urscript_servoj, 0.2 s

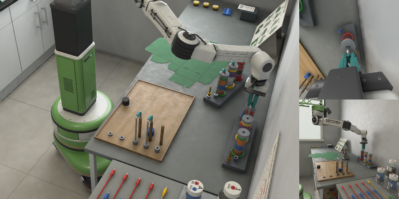R joints 48 83 -101 86 82 -78 -47, 920 -121 999, 2 -2 -100, 100 -5 2, 12. Torso joints 546. Base. Camera 936 -1534 2121, -26 71 -65, 92 39 6
servoj([0.8336, 1.4442, -1.7683, 1.5097, 1.4289, -1.3646, -0.8182])
rq_move(222)
set_torso([0.546])
set_base([0.000, 0.000, 0.0000])

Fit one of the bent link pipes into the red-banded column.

servoj([0.8354, 1.4436, -1.7678, 1.5119, 1.4275, -1.3637, -0.8150])
rq_move(167)
